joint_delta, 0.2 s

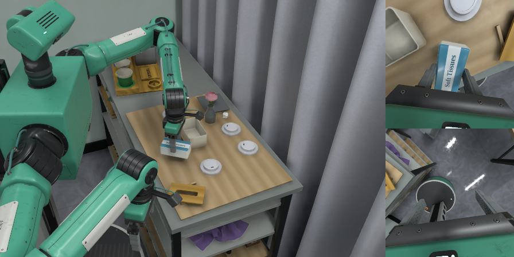R joints 121 85 -102 136 -74 102 -114, 356 -374 259, -1 0 -100, -23 -97 0, 110. L joints 95 40 -107 126 85 -76 67, 439 135 93, 0 -1 -100, -31 -95 1, 56. Torso joints 626. Base. Camera 450 -998 1080, 4 78 -63, 100 -4 1

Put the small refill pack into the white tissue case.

L516518497506514498395498 B500500500
